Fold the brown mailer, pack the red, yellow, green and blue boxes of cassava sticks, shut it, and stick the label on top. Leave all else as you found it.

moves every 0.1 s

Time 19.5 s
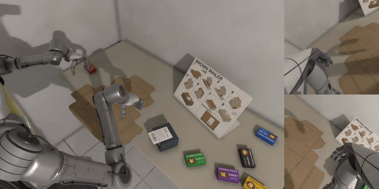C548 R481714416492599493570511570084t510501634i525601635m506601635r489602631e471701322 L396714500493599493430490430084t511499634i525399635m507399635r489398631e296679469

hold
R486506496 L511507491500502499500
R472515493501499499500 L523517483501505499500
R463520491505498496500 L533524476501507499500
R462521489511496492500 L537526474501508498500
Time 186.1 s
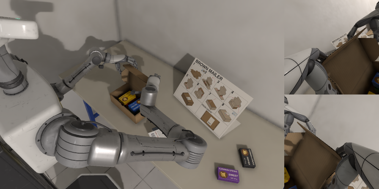C548 R509711456499589546526456586084t510501634i525601636m506601635r489601631e539665332 L476711493545589496412544481084t510499634i525399635m507399635r489398631e365710444

R484502498498482500500e506485503 L497502485500518502500
R485502499498482500500e506484505 L498502485500518502500
R486504497499484499500 L496504485501516501500
R485506493501488497500 L493506485503512499500
R484509489502491496500 L489508484504509497500t501496500
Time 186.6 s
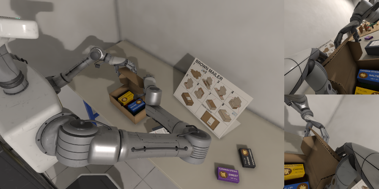C548 R501713455489590542500458591086t510499634i524602636m506601635r489601631e541659333 L473713485541590486410542508086t510501634i525398635m507399635r489398631e360706452

R484512487504494495500t501504501 L486511484505506496500
R484514487505495494500 L486514485505505495500t501495500
R485516487505496494500i501499500 L487516486506504495500i500501501
R486518489504496494500 L489517487506504495500t500497501
R488519490504496494500t500502500m500499500r500499500 L490518488505504495500i500502501
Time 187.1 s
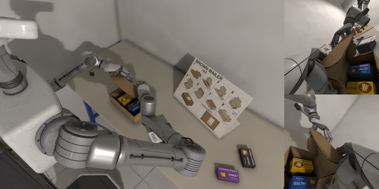C548 R494721449494588547486452587085t510501634i525602635m506601635r489601631e537671326 L467721478547588491415548520084t511498633i525398636m507399635r489398631e351708445

R490518491504496494500t500507500i500496500m500498500r500496500 L491518490505504496500e492506487
R492517493504497495500t500512501i499493501m500496500r500495500 L493517492505504496500i500502500
R495513495503498496500t500513501 L495512494504503497500
R497507497t500509500i500494501m500497500r500497500
R499502499t499502500i501496500r500497500 Li501502500
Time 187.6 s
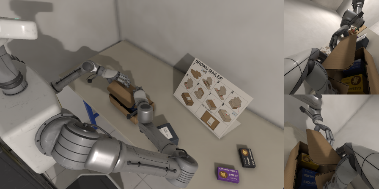C548 R490727446499585552478449583075t511508635i524600636m506597635r489596631e531681321 L464727475552585495419551529084t510499634i524398636m507399635r489398631e347710440

Rt499499499 L500500499t500498500
Rt498498500i501498500m500501500
Rt499499499 Li500502500
Rt499500500
Rt499501500i500499500 L500499499
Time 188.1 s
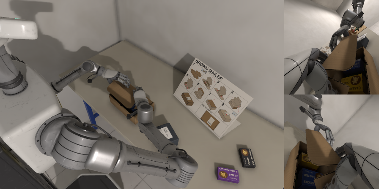C548 R490728446499585552478449583079t511503634i525600635m506597635r489594631e531681322 L464728475552585494419551529085t510500634i525399635m507399635r489398631e347710440

Rt499501500 Li500502500
Rt499501500m500501500 Lt501496501
Rt499501500
R499501497503499500500t499501500
R499502494505498501500t499501500
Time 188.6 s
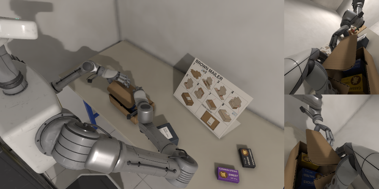C548 R490728446499585552478449583082t511501634i525600635m506598635r489594631e530682320 L464728475552585494419551529085t510500634i525399635m507399635r489398631e347710440

R499504491507497501500t499501500
R499505491508497501500t499501500 L499498499
R499507493508498500500t499502500 L492495506
R500508495507498500500t499502500i501497501 L484489513i500499500
R500507497t500502500 L481479515t500497500
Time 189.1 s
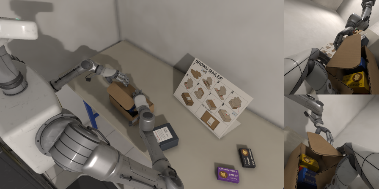C548 R490730444495578562475439575083t510501634i524603635m506598635r489594631e517697310 L462726477552585495419551529082t511498634i525400635m507399635r489398631e345709442

Rt499501500 L483469511t500501499
L490465504499496500500t500503499i500499500
L496468499498491501500e498501498
L499472495498487502500e503507489
L500476493498484502500
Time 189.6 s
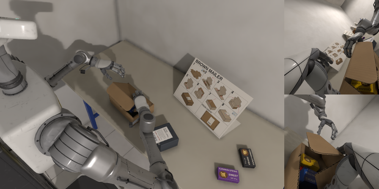C548 R490731443495577564475437574083t511501634i525603635m506598635r489594631e515699309 L456710481551586498415550518084t511499634i525399635m507399635r489398631e341707443

R500501499 L501480490498482501500
L502483486498481501500
L504489481498481501500
L505494478498481501500
L505499476498481502500
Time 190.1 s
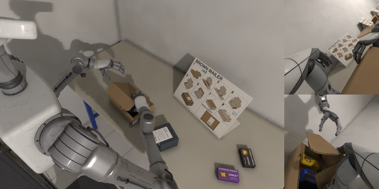C548 R490731443495577564475437574083t511502634i525603635m506598635r489594631e515699309 L457703474547587511413549487084t511499634i525399635m507399635r489398631e349716426

L506500476498482502500e529515456
L506501476498482502500e524511461
L506501477498482502500e520507467
L505501479498483502500e517505472
L505501481499485502500e515503477
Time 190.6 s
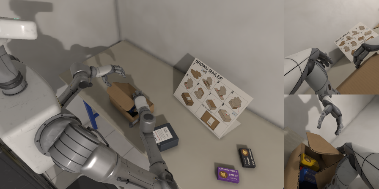C548 R490731443495577564475437574083t511502634i525603635m506598635r489594631e515699309 L459703464540589520420545460084t511499634i525399635m507399635r489398631e361722407

L503501488499491501500e510502487
L501500495e504501496
Le501500501
hold
hold
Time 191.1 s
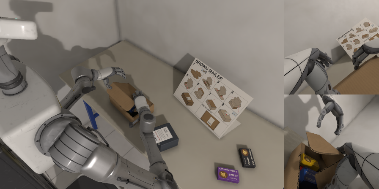C548 R490731443495577564475437574083t511502634i525603635m506598635r489594631e515699309 L460704460537590523424544451084t511499634i525399635m507399635r489398631e363722403

hold
hold
L498500500
hold
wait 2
L501507499t501496500i500503500m500503500r500503500e490499507
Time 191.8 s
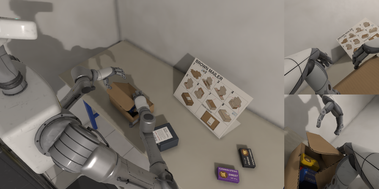C548 R490731443495577564475437574082t511502634i525603635m506598635r489594631e515699309 L460704460537590523424544451084t511499634i525399635m507399635r489398631e363722403

L503515497500501500500t501492500i500507500m500507500r500506500e481498513
L503520497500502500500t502489500i500510500m500510500r500509500e477497515
L502520497500503500500t502489500i500511500m500511500r500510500e479497514
L501517498t501495500i500511500m500511500r500511500e484497507
L499513498t501496500i500505500m500505500r500505500e490499500
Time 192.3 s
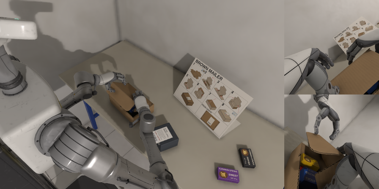C548 R490731443495577564475437574083t511502634i525603635m506598635r489594631e515699309 L462713459537590523423543454058t513486634i525412635m506412635r489411631e353721408

L498512499t500497501i500504500m500504500r500505500
L499512500t501496501
L500513501t500496500i500503500m500502500
L501513502t501486498i499510499m500505499
L501512503t500500499i500500501m500501500
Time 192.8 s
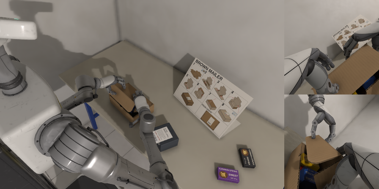C548 R490731443495577564475437574081t511502634i525602636m506598635r489594631e515699309 L462719459537590522423543454046t514480634i525419635m506417635r489415631e350721406

L503511504t500502500i500498500m500499500
L504511505t499506501
L504511505t499504501
L501511502i500499500
L499512500
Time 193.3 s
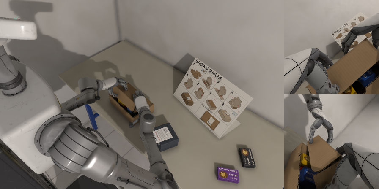C548 R490731443495577564475437574081t511503634i525601636m506598635r489594631e515698309 L463725461537590522423543454052t513484634i525416635m506416635r489415631e351721406

L497513498t500499500
Rt500498500i500501500m500503500r500508500 L496513498t500494500i500503500m500501500r500503500
Rt500497500 L496514498t501491499i500505500m500502500r500506500
L497513498t501490499
L498509499t501491499m500503500
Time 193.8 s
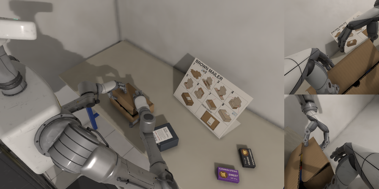C548 R490731443495577564475437574082t511503634i525600636m506601635r489602631e515698309 L462731460538590523423544454051t513483634i525416635m506416635r489420632e348721402

Rt499496500 Lt500493499
Lt500494499
Lt500494500
Rt499496499 L500503500t500494500m500502500
R502492497t499495499 L498505499498500504500t500497500i500501500m500501500
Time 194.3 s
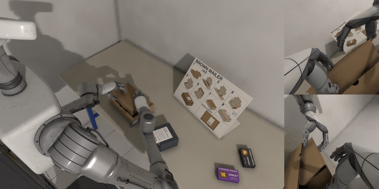C548 R490731443495577564475437574082t511502634i525600636m506601635r489602631e515698310 L462732460538590522423544454050t513483634i525417636m506416635r489421632e348721401

R506480492 L495509497495500508500t500500499i500499500m500499500
R512473484 L493510496494500511500t500501500r500499500
R517474476t500501500 L492510495493500512500i500499500m500499500r500498500
R519477470t500503500 L493509495492500513500t500501500i500499500
R520479467 L496508496492500514500t500502500i500498500m500499500r500497500
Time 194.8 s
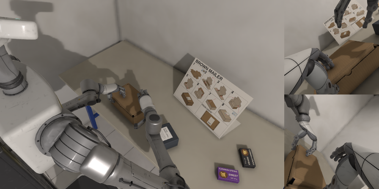C548 R498719432495577564475437574085t510500634i525601636m506601635r489602631e524688300 L458737458519597511417523450054t513484634i525415636m507412635r489419632e350721407

R519482469 L498507498492500513500t499506500i500494500m500496500r500493500
R518485473 L499507500493500511500t499508500i500492500m500493500r500488500
R512491483 L499505500496500508500t499506500m500493500r500488500
R505496493 L499502500498501504500m500494500r500493500
Lm500494501
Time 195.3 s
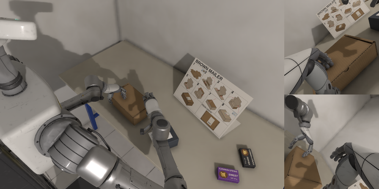C548 R505714422495577564475437574084t510501634i525601636m506601635r489602631e526682288 L458739457506600504414508449069t512491634i525407635m506406635r489406632e356721414

Li500498500
Lm500496501
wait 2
R499499502
Li500497500
hold
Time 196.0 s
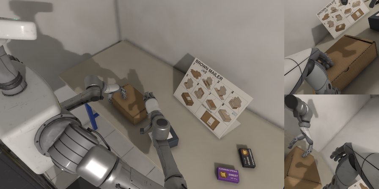C548 R505714423495577564475437574084t510501634i525601636m506601635r489602631e526682289 L458739457506600504414508449069t512492634i525407635m506406635r489406632e356721414

hold
R498502494500506501500t501503500i500499499m500497500r500497500 L500490501t500498500i500502500m500501501r500502500
R497504488501511501500t501507500i500496499m500494500r500494500 L500477502499503501500t501494500i500507500m500505501r500506500
R495505484501515501500t502510500i500493500m500491500r500491500e482513481 L499473505500509500500t501491500i500511500m500511500r500509500
R494505482501517501500t502511500i500490500m500490500r500490500 L497478509500514500500t502489500i500512500m500512500r500510500
